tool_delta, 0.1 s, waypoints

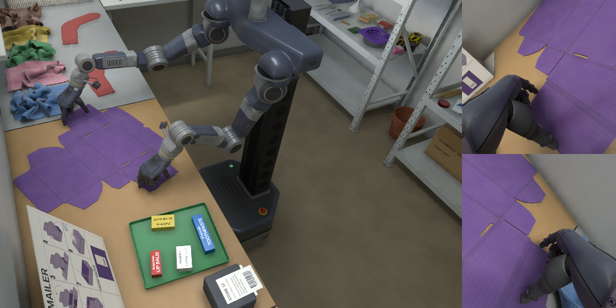R -550 1071 1185, 3 100 4, -66 5 -75, 66, tips 15 -11 123, 16 97 126, 6 43 74, -10 40 66, -21 39 59. L -181 1071 871, 4 100 2, 88 -5 47, 65, tips 15 10 124, 15 -97 126, 6 -43 74, -10 -40 66, -21 -39 60. Base. Camera 1087, 7 72 69, 100 -10 0

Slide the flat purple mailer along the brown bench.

R506479506502500499497t500500500i501494501r500500499l500500500 L482494504498500501497t500500500i501507502r500499500l500500500 B500500500
